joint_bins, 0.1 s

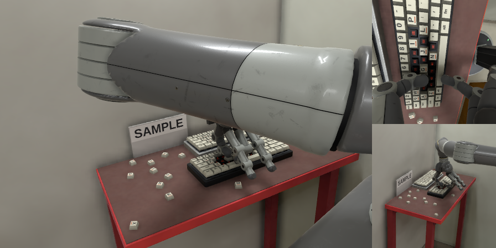R joints -29 81 -80 102 47 98 92, 538 -194 36, -12 2 -99, -97 21 12, 26, tips 0 -24 153, 30 125 157, 0 25 160, -30 124 157. Torso joints 744. Camera 44 319 443, 75 -55 -38, -61 -79 -8

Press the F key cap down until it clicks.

128 128 128 128 128 128 128 55 128 127 129 128 128 128 128 128 128 128 128 128 128
